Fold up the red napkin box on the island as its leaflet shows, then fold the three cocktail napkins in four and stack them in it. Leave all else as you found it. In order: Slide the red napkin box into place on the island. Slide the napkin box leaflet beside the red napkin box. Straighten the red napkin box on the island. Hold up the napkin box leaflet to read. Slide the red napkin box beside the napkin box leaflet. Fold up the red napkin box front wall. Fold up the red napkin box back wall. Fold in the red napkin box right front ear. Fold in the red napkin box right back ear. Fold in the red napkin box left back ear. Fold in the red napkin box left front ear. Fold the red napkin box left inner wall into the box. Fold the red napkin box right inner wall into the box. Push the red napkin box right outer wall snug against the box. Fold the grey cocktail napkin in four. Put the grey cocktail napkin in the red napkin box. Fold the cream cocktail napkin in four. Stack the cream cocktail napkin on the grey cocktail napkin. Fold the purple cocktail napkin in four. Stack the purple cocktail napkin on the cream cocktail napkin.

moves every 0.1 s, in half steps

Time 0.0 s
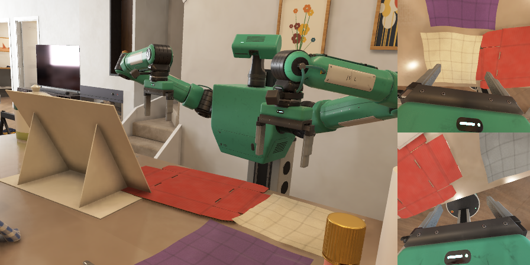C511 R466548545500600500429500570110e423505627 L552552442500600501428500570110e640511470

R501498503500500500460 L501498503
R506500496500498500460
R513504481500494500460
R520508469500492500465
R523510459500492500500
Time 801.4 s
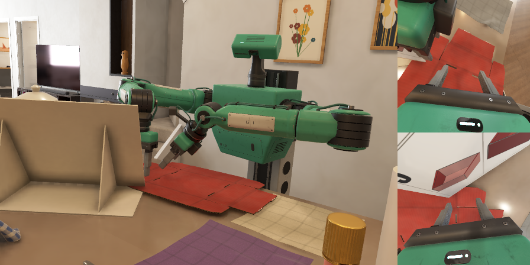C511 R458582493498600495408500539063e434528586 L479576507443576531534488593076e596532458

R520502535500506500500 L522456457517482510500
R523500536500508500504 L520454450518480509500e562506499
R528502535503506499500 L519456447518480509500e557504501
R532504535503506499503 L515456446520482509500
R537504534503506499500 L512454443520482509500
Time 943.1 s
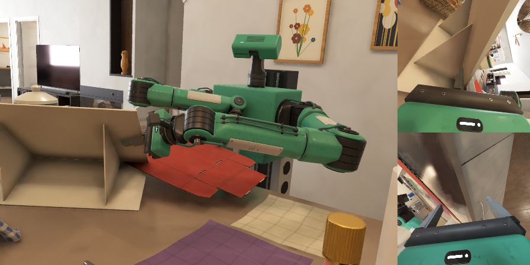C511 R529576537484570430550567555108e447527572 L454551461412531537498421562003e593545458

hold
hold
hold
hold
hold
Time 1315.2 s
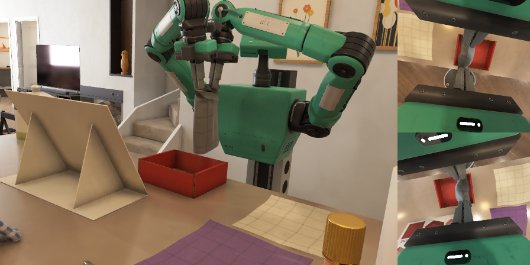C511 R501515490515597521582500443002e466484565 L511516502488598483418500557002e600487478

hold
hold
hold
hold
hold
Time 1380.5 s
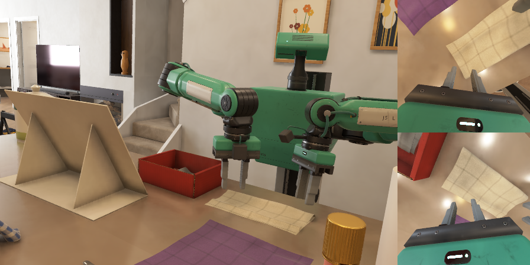C511 R527575454501600503600499509036e482511535 L569578444489599492475505597036e667523442

R527498478500538500500 L509498522500462506500
R528498476500536500500 L509500522498464506500
R528500476500538500500 L508502524498464506500
R529502478500538500500 L507504522500462506500
R529502478500538500500 L505504521500462506500
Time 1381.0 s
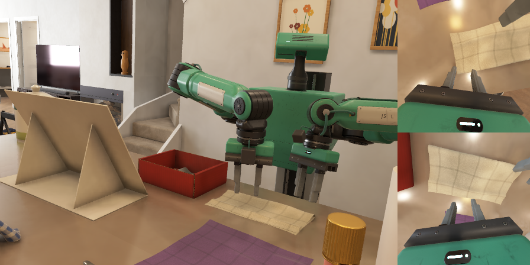C511 R535575447502600503596499474036e490511528 L572578449487598487443504582036e670522443

R528502480502536501500 L503506520500462506500
R530502481502536501500 L502508518498464506500
R532504482500538500500 L500510513498462506500
R529504483500536500500 L497512508501466504500e488498498
R529504483500522500500 L494512504501478503500
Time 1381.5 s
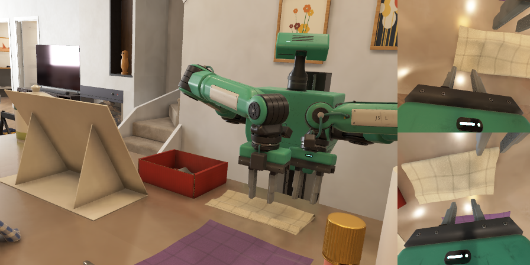C511 R543577441503600504583500444036e500512523 L572581452488598482419501559036e669522442

R531506485500508500500 L494508500499490502500
R530506487
R531506490 L499500502
R531506492498500499500
R528506493
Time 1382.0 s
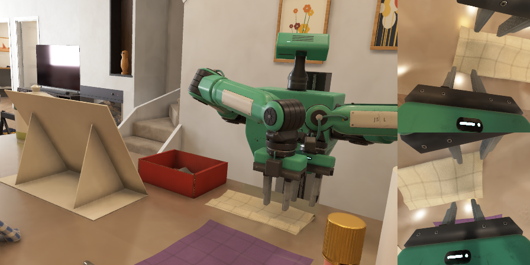C511 R551579437503600504582500442036e507515519 L571582451488598482418500557036e668522442

R525506494
R524506498
R523506500
R523506502
R518506502
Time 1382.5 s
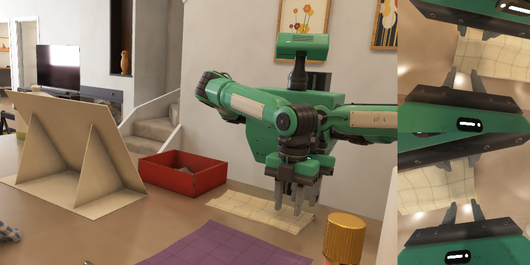C511 R557581436503600504582500443036e512517516 L571582451488598482418501557036e668522442

R516504503
R509502503
hold
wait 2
R499502504 L499502502
R501508504 L499508504
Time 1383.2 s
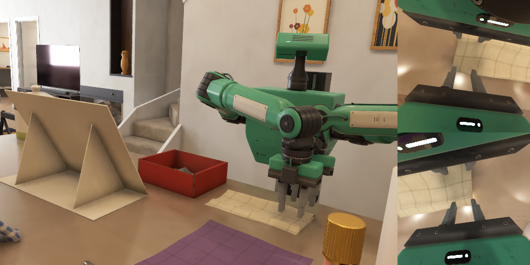C511 R559582436503600504582500442036e513517516 L571583451488598482418501557036e668522442

R501514504 L499514504
R500516506 L501516504
R500518506 L501518504
R500518506 L499516504
R499516504 L499514504
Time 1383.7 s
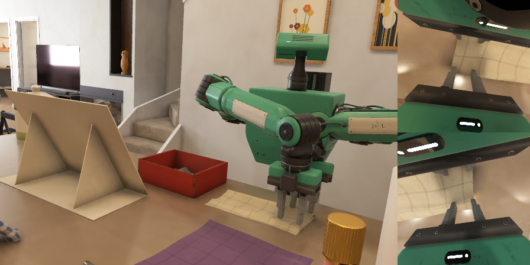C511 R559587437503600504582500442036e513519516 L571587452488598482418501557036e667524441

R499510502 L499510504
R501504503
R501500504 L499500502
hold
hold
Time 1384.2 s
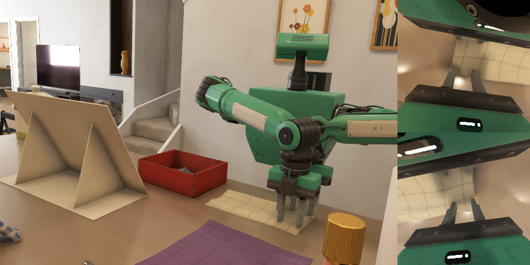C511 R559589437503600504582500443036e512520515 L571589452488598482418501557036e667525441

hold
R499502502 L499502502
R499504502 L499504502
R501506504 L499506502
R501506504 L499506502
R499508504 L499508502
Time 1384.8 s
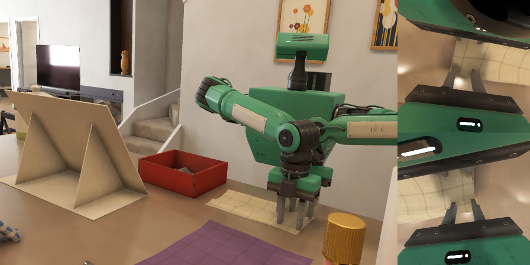C511 R559590437503600503582500442036e512521515 L571590452488598482418500557036e667526441

R499510502
hold
R499508504500500500496 L497508501502500501495
hold
R496506505500500500495 L497508503501500498496
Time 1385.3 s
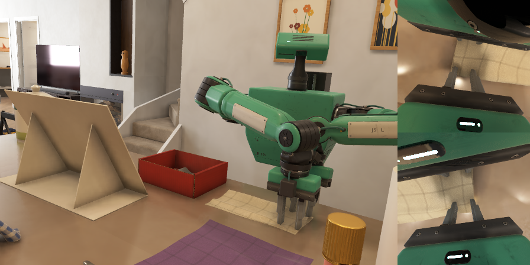C511 R559590437502600503582500442032e512521515 L571590452487598482418500557032e667526441

L494508504
R494506506503500499496 L494508506500500500496
hold
R494508506500500500496 L496508505502500501496
R494506506500500500500 L495508507
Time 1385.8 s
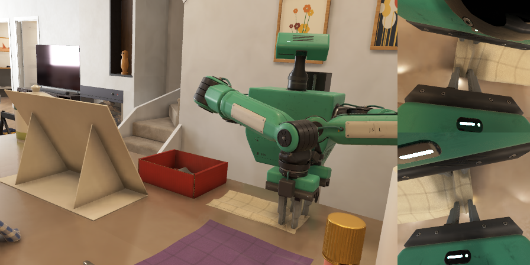C511 R559590437502600503582500443020e511521516 L570590452487598482418500557020e666526441

R494506506500500500495 L495506507500500500495
R494506506 L495508507
R494508506502500501496 L494508504500502500496
R494506506 L494508506
R494506506501500498497 L495508507502500501497
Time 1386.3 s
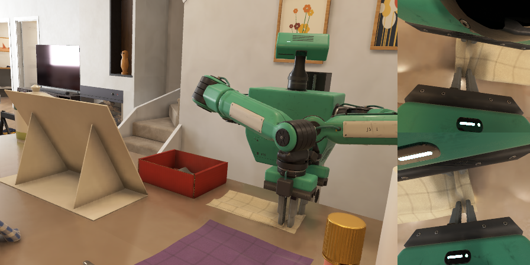C511 R558590438502600503582500443012e510520516 L569590453487597482418500558012e664526440

R493508508 L495508507
R493508508502500501497 L495508507500500500497
R494506506 L494508506
R494506504
R494508506 L497508503
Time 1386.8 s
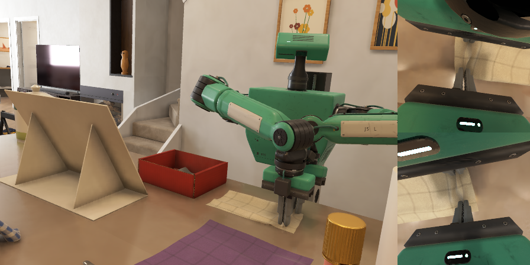C511 R557590439502600503582500443002e509520516 L568590454487597481418500558005e663526440

hold
L497508503503500499490
hold
hold
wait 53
R499506504 L499506502
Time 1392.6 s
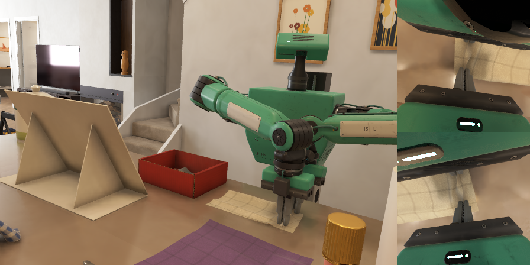C511 R556590439502600503582500443002e509520517 L567590454488598482418500558003e663526440

R497498503 L499500504
R496488505501502498500 L499494504
R496480505 L499486504
R498474506 L500476506
R500470506 L500470506
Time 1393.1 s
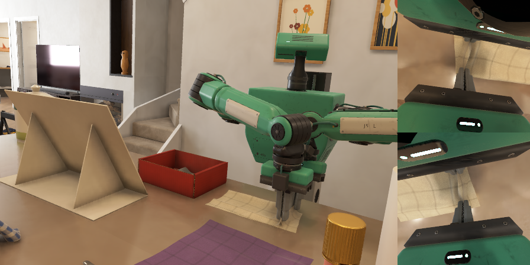C511 R556586439503600504581500442002e508518517 L567587454488598483418500558003e663525440

R498468506 L498468506
R496468505 L496468505
R494466506 L496466505
R495462509 L495462507
R495458509 L495460509
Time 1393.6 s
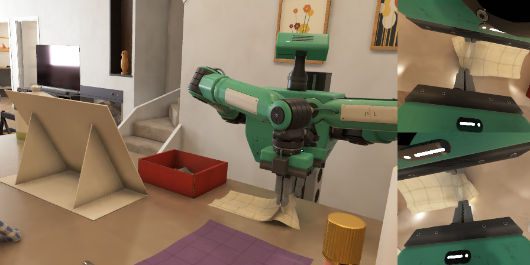C511 R555577440503600504581500442002e507514519 L566578455488598483418500558003e663521441

R492456510 L492458512e492474504
R490458511 L490458511e488474504
R489456513 L489456513
R489454513 L489454513
R486452514 L488452515
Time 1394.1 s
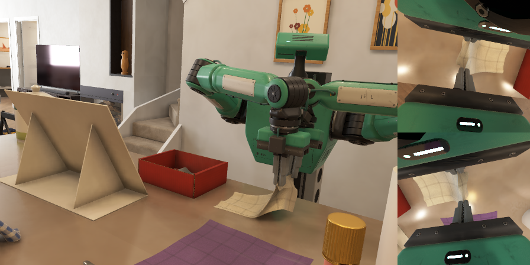C511 R552565443503600504581500442002e505508522 L564566458488598483418500558003e660515442

R485454518 L485454518
R483454519 L483454519
R481452519 L480454520
R479454522 L479454522
R479456524 L479454522
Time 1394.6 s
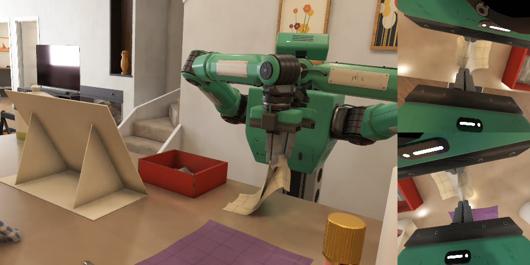C511 R547554447503600504581500442002e501501527 L559554462488598483418500558003e654508443

R478456526 L478458526e474472508
R476458525 L476458525
R474460527 L475460527
R471462528 L473464529
R470464530 L472466530
